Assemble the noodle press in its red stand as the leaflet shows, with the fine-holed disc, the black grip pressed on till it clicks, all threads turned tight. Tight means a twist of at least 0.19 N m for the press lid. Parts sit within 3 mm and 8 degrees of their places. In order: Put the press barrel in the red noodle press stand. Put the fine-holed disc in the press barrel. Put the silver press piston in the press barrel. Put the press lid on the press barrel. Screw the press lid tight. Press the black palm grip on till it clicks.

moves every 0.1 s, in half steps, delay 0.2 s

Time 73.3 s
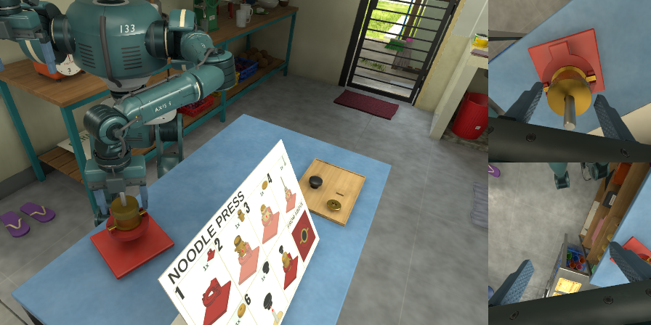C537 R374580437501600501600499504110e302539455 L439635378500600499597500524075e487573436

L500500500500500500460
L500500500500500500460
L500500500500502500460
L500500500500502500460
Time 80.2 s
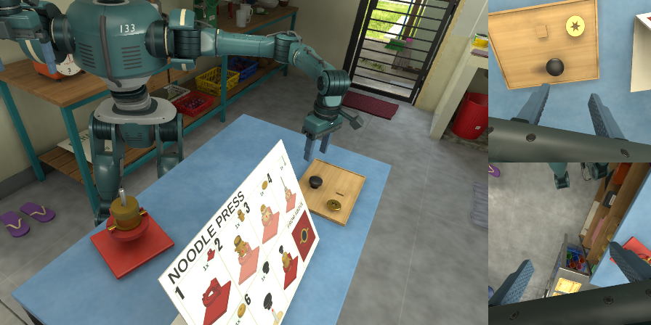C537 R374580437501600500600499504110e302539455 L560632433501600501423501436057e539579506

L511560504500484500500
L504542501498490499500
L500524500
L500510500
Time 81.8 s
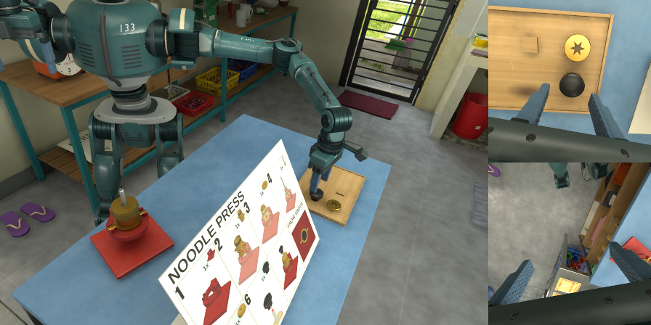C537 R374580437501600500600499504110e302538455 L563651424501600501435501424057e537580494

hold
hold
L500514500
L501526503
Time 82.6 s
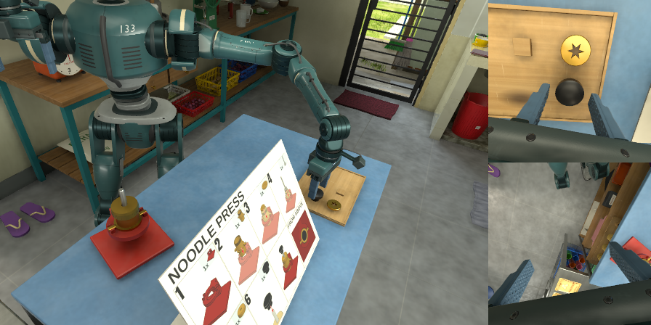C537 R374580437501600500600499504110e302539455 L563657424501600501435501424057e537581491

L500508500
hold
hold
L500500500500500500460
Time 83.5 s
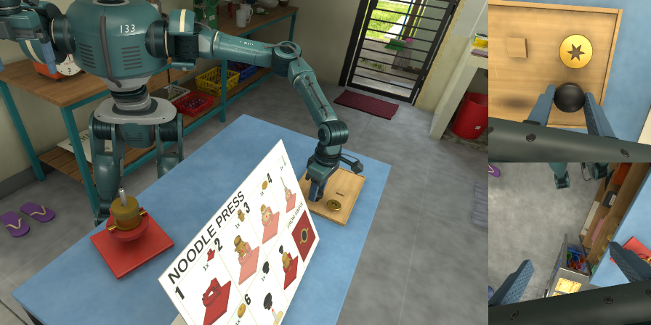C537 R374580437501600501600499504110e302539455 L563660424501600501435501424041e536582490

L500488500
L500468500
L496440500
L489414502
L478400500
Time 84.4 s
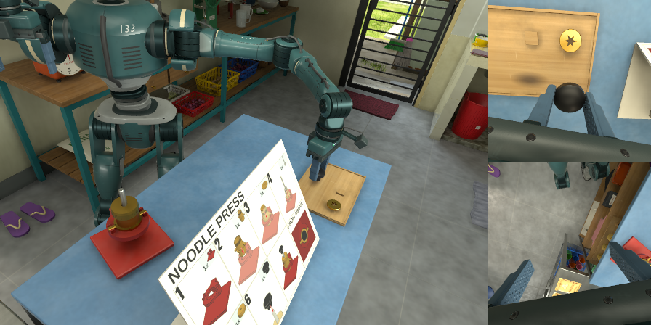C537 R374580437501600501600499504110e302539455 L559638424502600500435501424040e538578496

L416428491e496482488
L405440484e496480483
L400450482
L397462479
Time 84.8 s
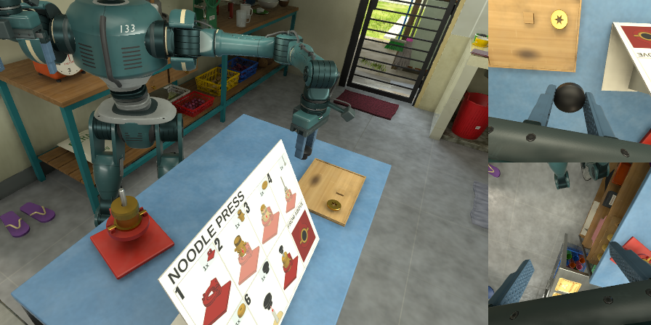C537 R374580437501600501600499504110e302539455 L544620422502600500435501424040e538576497

L394470474
L393478471
L393484467
L392490464e475478437
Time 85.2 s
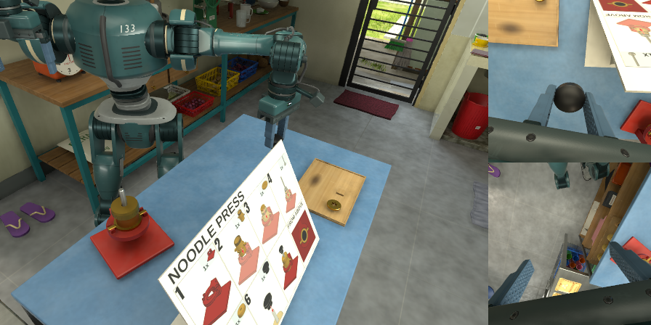C537 R374580437501600501600499504110e302539455 L522611418502600500435501424040e536572490

L393496460e470476434
L393498460e464476432
L396500459
L396500457
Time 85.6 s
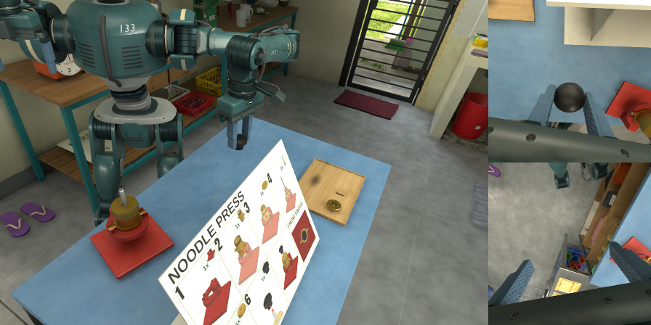C537 R374580437501600500600499504110e302539455 L499608411501600500435501424040e531568477

L396502453
L397502451499500502500
L398502447e431486430
L402504444e425486434
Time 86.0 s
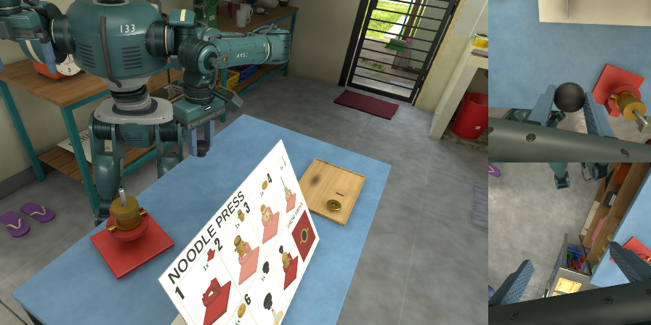C537 R374580437501600500600499504110e302539455 L477609402501600500435501424040e521564462

L405502441
L409504441
L418506440
L432508448
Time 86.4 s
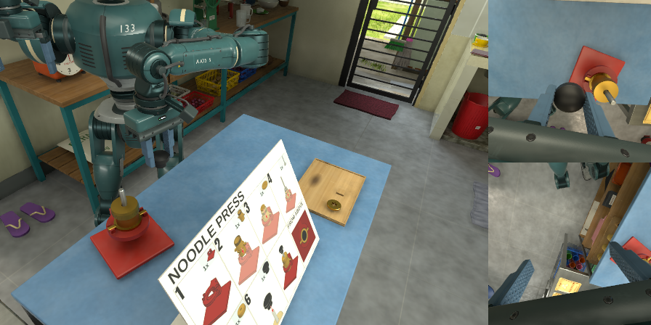C537 R374580437501600500600499504110e302538455 L456609390500600501435501424040e505562447

L450508457
L470514471
L488520487
L499518497
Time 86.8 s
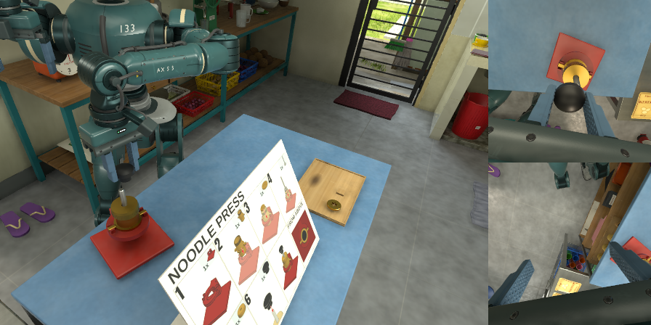C537 R374580437501600500600499504110e302539455 L441611379500600501435501424040e488563438

L502510501
hold
hold
hold
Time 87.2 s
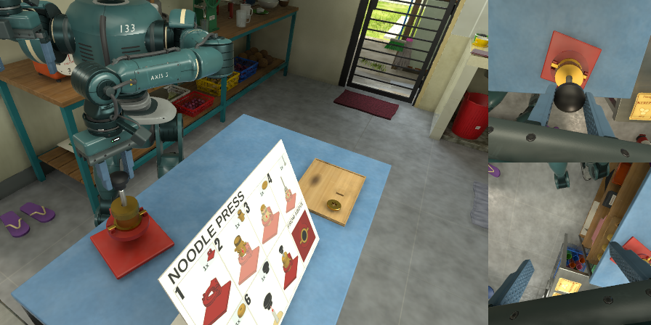C537 R374580437501600500600499504110e302539455 L439614378500600500435500424040e486565437

L500508500
L499516502e502500501
L501520503
L500518500
L500520500
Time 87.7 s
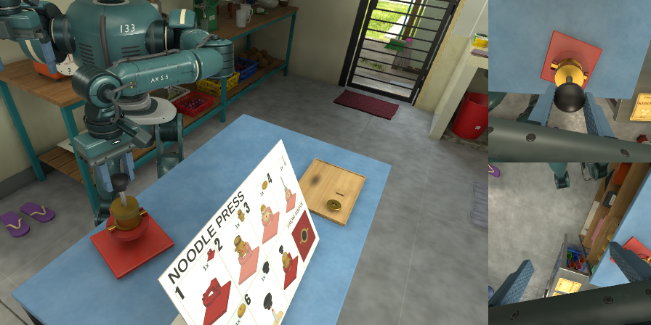C537 R374580437501600501600499504110e302539455 L439616378500600500435500424040e486565437

L500518500
L500514500
L500520500
L501526498
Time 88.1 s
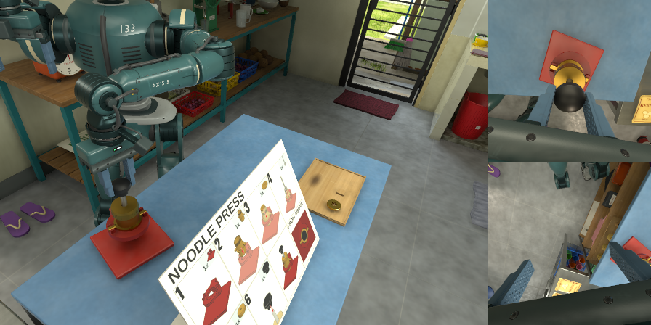C537 R374580437501600500600499504110e302539455 L439619378500600500435500424040e487567437

L501528498
L500522500
L500516500
L500508500
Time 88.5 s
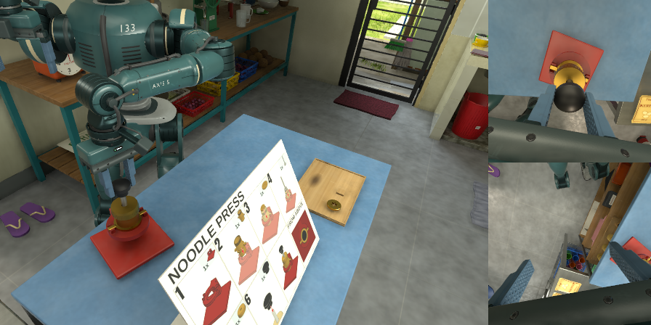C537 R374580437501600500600499504110e302539455 L439620378500600499435500424040e487567437

L500498500
L500494500
L500490500
hold
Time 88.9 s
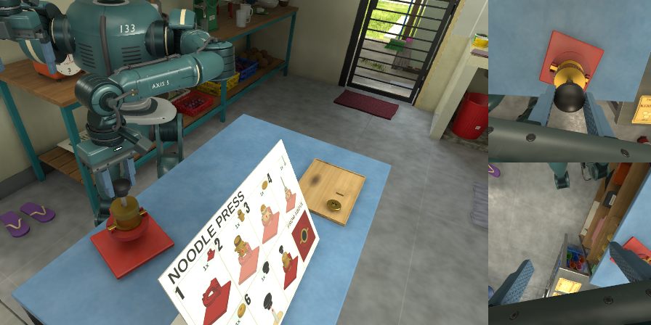C537 R374580437501600501600499504110e302539455 L439620378501600500435500424040e487567437

hold
hold
L500502500
L500508500
hold
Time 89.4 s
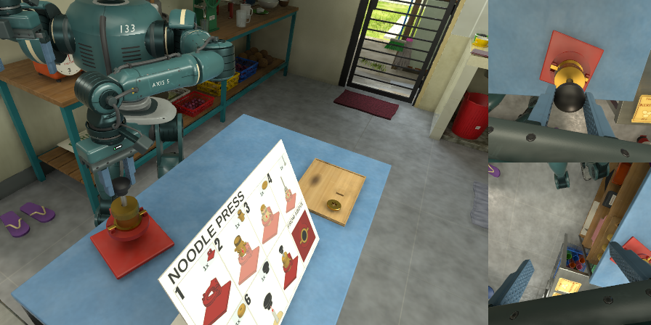C537 R374580437501600501600499504110e302539455 L440619378500600500435500424040e487567437

L500504500500500500517
hold
hold
hold
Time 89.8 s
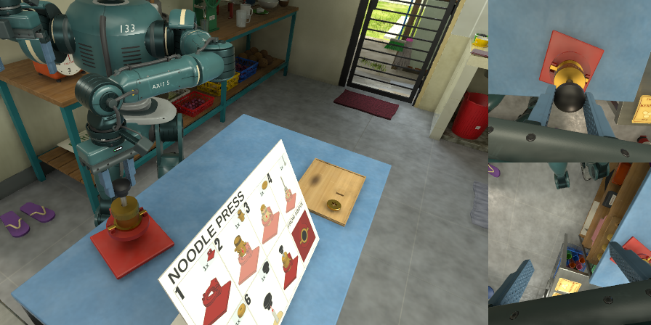C537 R374580437501600500600499504110e302539455 L439620378500600500435500424041e487567437

L500498500500500500513
L500482500
L500462500500500500540
L499438502500500500540e492466503
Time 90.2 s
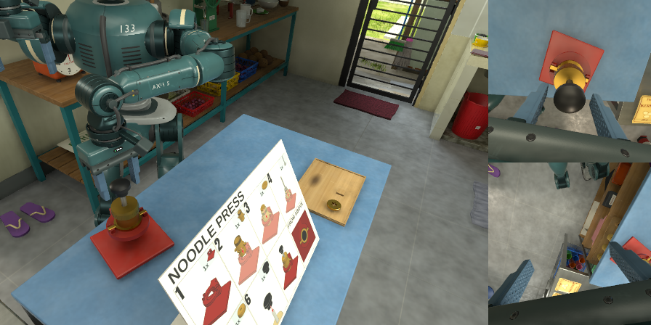C537 R374580437501600501600499504110e302539455 L440620378500600500435500424066e487567437

L500424506e491458505
L503422520e503460510
L505430536e522466520
L510448556
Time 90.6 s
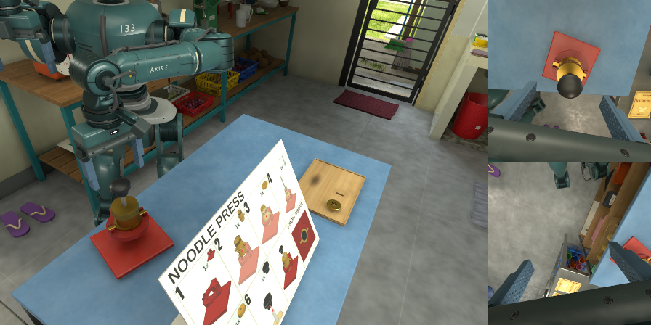C537 R374580437501600501600499504110e302539455 L440608378500600500435500424097e486561438

L514468570
L513486572
L511496565
L508500546
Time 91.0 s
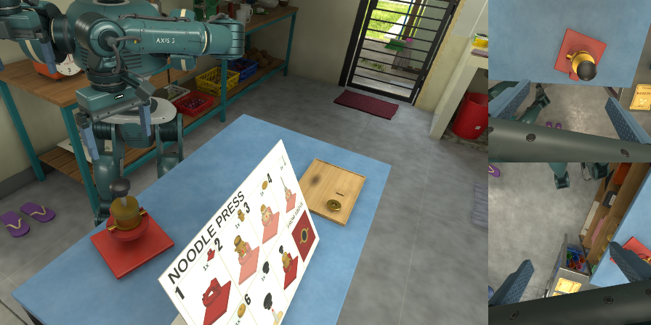C537 R374580437501600501600499504110e302539455 L442596391500600499435500424110e496556444

L504502529
L500502515
hold
hold
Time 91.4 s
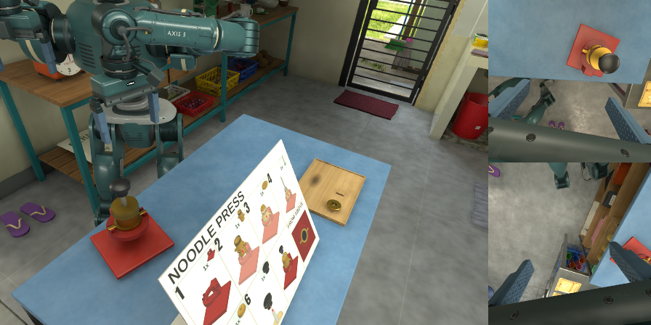C537 R374580437501600501600499504110e302539455 L443596399500600499435500424110e501556446

hold
hold
hold
hold
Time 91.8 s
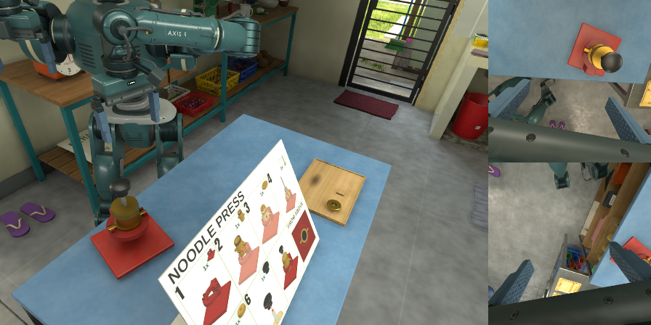C537 R374580437501600501600499504110e302539455 L443596400500600500435500424110e501556446

hold
hold
hold
hold
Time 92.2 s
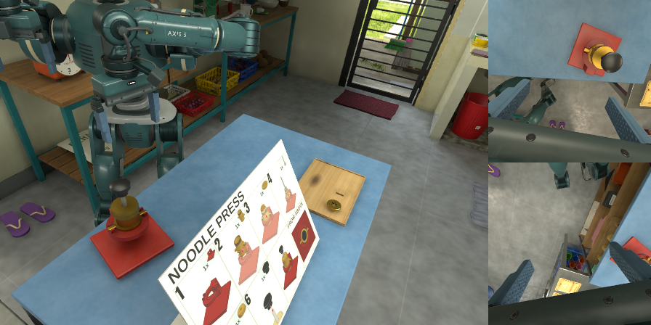C537 R374580437501600501600499504110e302539455 L443596400500600500435500424110e501556446

done
